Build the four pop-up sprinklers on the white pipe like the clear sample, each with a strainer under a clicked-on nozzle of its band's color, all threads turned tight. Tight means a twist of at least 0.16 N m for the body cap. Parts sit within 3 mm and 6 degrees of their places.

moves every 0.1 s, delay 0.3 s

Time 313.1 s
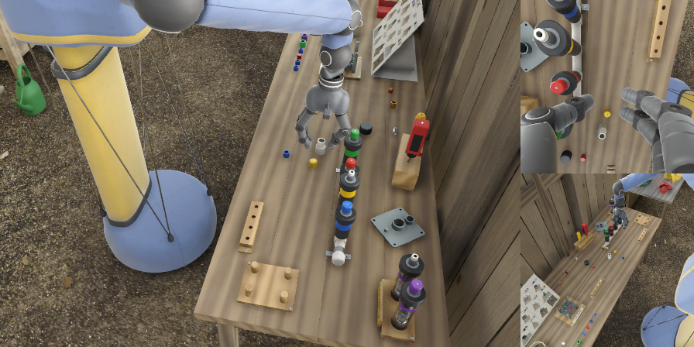C544 R539704493495600499402495520039t500469677i515530678m485530678e462576436

R505532538e524520519
R507537534
R508541529501500499500
R507543523
R505540516
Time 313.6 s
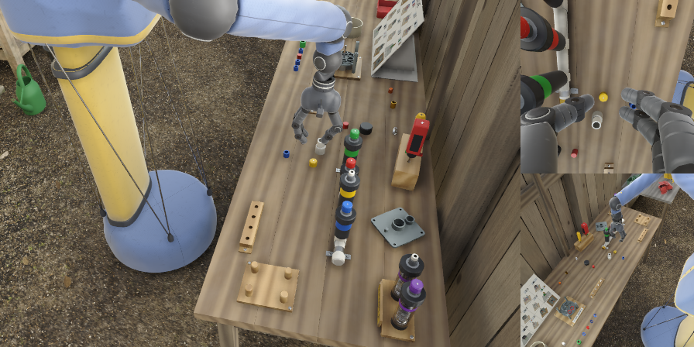C544 R540721514495600500402495520039t500469677i515530678m485530678e476586446

R502533509
R500524505
R499516502
R500508501
hold
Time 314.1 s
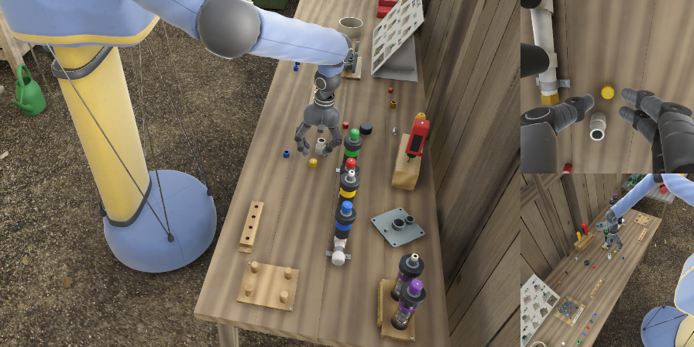C544 R543741521495600501402495519039t500469677i515530678m485530678e483599453

hold
hold
R499505501t500505500i500494500m500495500e501503502
R499511501e503505504
R499514501t500505500i500494500
R499513502t500505500i500494499m500495500
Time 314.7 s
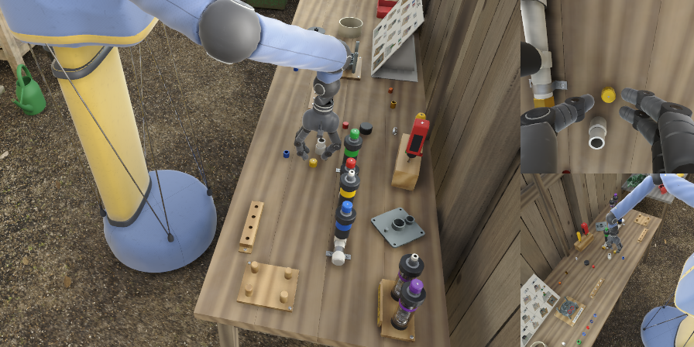C544 R543744521496600501402496519039t500469677i515530678m485530678e483601454

R499509501t500505500i500494500m500496500
R499506501t500505500i500494500m500495500
R499503501t500505500i500495500m500495500
Rt500505500i500494500m500495500
Rt500499500i500499500m500499500
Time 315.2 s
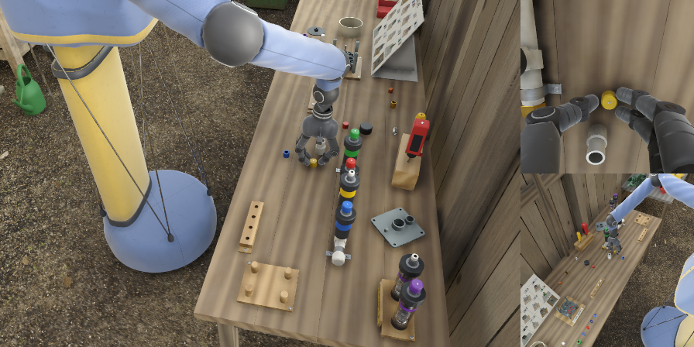C544 R543751521496600501402496519022t500477677i515521678m485522678e484604456

Rt500510496i500492497m500493498
R499498501t500521491i500484493m500485494
R499492501t500529486i500478490m500479491
R499484501t500526487
R499473499t500526487i500477490m500478491
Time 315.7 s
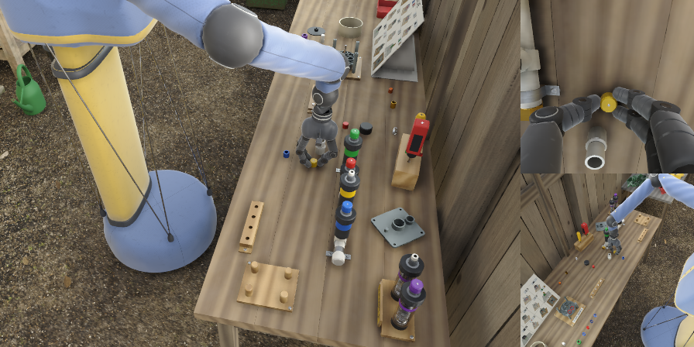C544 R543751521496600501402496519014t500481676i515517678m485519678e484604455

R497464497
R496456493
R494453488e487472485
R493452482e482471483
R491454476e478474479
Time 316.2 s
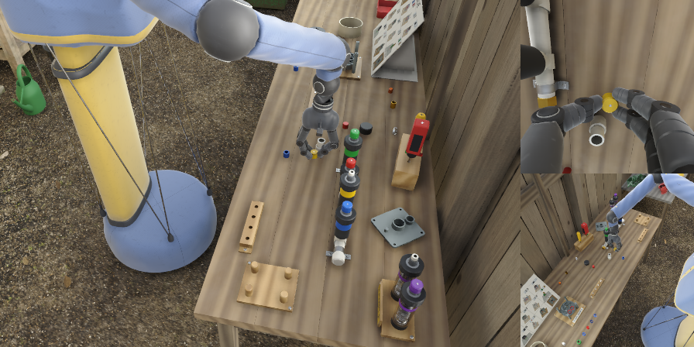C544 R542737519496600501402496519012t500483675i515516678m485518678e480596451

R492457470e474476477
R491465466e473482478
R495467461e474482481
R499470459
R504474457
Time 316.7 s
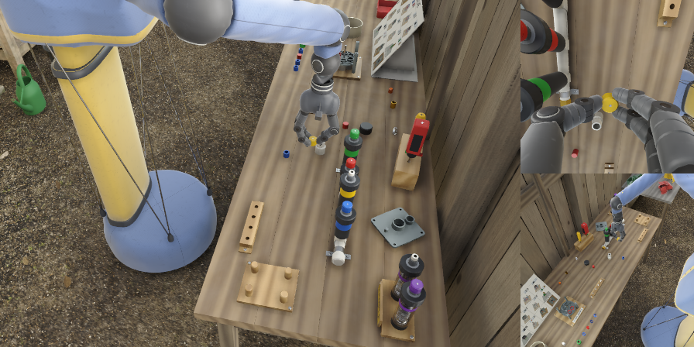C544 R538714505497600501402497519012t500483675i515516678m485518678e467582439

R509476457
R515480457
R520482458
R526483461e505492504
R529484464e511492508
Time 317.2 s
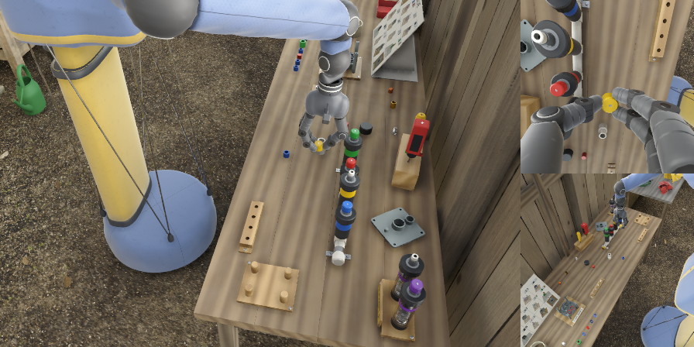C544 R542701481496600501402496519012t500483675i515516678m485518678e456576432

R527485471
R523486478
R517487486
R512489492
R505494497
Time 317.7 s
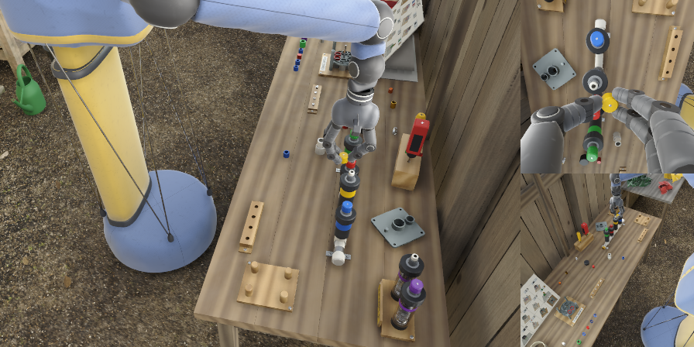C544 R556694463495600502402495520012t500483675i515516678m485518678e460572435

hold
hold
hold
R500505500500500502500t500529485i500474488m500474488
R500513500500500504500t500530484i500473487
R500518501500500504500m500473487
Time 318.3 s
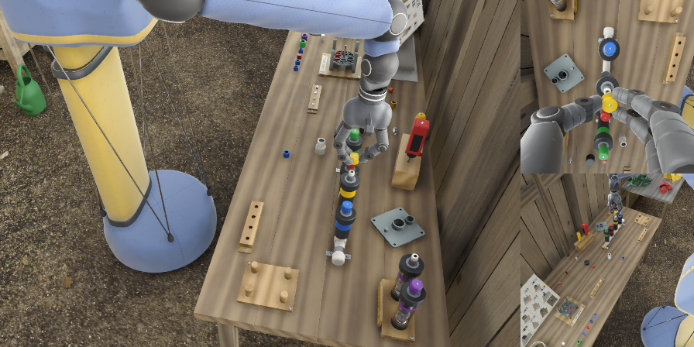C544 R559691461496600501402496520012t500483675i515516678m485518678e462571436

R500518501
R499514501
R498509501
R499507502
R499509502
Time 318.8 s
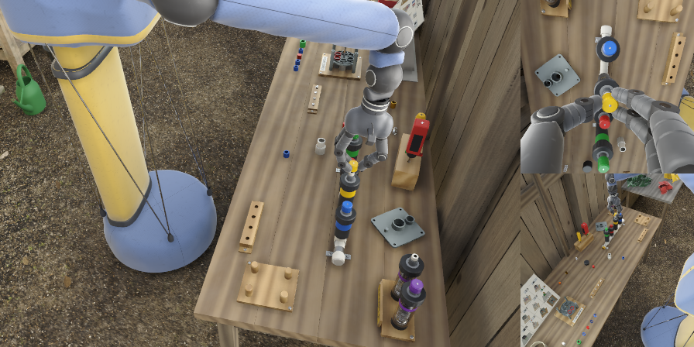C544 R560700460491600501402491520011t500483675i515516678m485518677e466575439

R500510502e506506504
R499511502
R499513501
R498514500t500531483i500475488m500475489
R498512500
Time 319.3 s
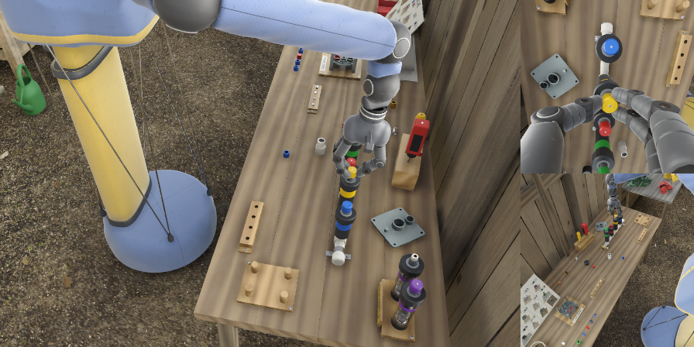C544 R560704460491600501402491520011t500483675i515515677m485518677e468577440

hold
R498511501
hold
R498510501t500527486i500475489m500475490
R497505501t500522490i500479492m500479493
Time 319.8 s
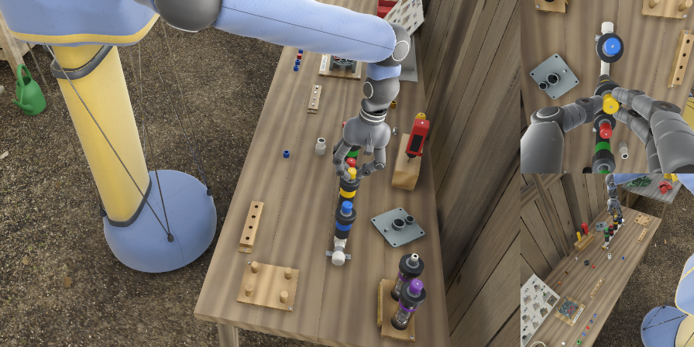C544 R560705460491600501402491520011t500484674i515516677m485519677e468578440

R497499501t500517493i500484494m500483495
R497496501t500512496i500488496m500487496
R498495502t500507498i500492498m500492498
R498495502t500505498i500494498m500493498
Rt500504499i500495499m500495499
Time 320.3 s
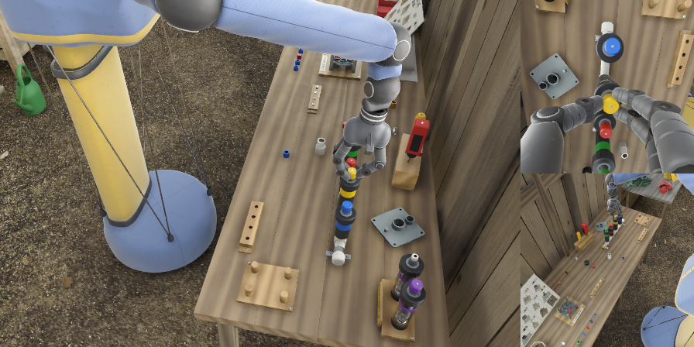C544 R560705460491600502402491519012t500484675i515516677m485520678e468577440

Rt500504499i500496499m500496499
Rt500503499
Ri500497499m500497499
Rt500502499
Rt500501500i500499500m500499500
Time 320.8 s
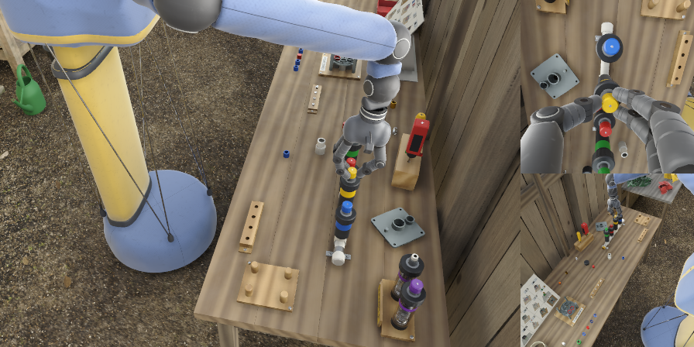C544 R560704460491600501402491519014t500482676i515517678m485520678e467577439

R498499501t500501500i500499500m500499500
R498500501t500499500i500502500m500502500
Rt500498500i500503500m500503500
R499493502t500496500i500504500m500504500
R499481502t500492500i500510500m500508500
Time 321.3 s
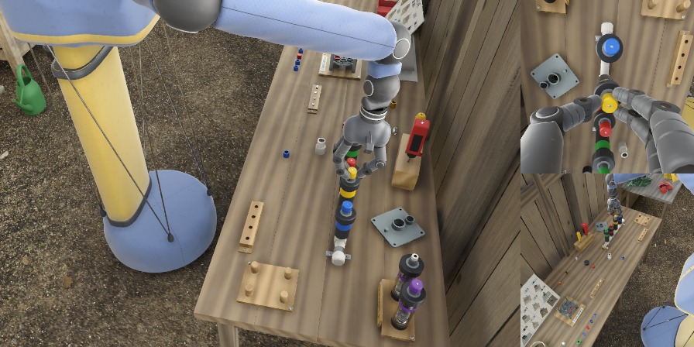C544 R559704460491600501402491520016t500481676i515517679m485521679e467577439

R498467502t500484500i500517499m500515499
R494458502500500499500t500484500i500517499e491480496
R486456503500500498500m500509500
R475460506500500497500i500505500
R466468508500500497500t500498500e469483483
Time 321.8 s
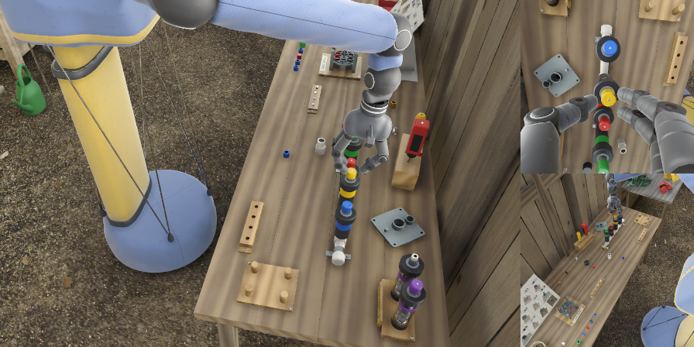C544 R559695460492600501402492519041t500468676i515530678m485532678e464571438

R459477508499500498500e466482483
R456482510499500498500e463488482
R455485510500500498500e460498480
R459486509e465502483
R464488508500500500500e472503487
